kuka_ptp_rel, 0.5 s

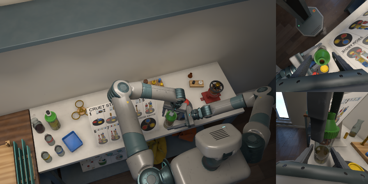R joints 63 50 -115 111 -142 -6 -168, 464 -65 51, 18 87 -45, 98 -20 0, 75. L joints 94 4 -111 108 87 -68 -109, 461 -72 151, 0 0 -100, 54 84 0, 88. Torso joints 882. Base. Camera -111 404 1678, 45 -19 -87, -31 -95 4

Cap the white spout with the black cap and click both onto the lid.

R: PTP_REL {A1 1.91, A2 1.59, A3 -2.02, A4 1.03, A5 -0.45, A6 -1.16, A7 0.57}
R: GRIP(91.0)
L: PTP_REL {A1 1.34, A2 0.18, A3 0.94, A4 0.93, A5 0.87, A6 -0.73, A7 0.24}
L: GRIP(89.6)
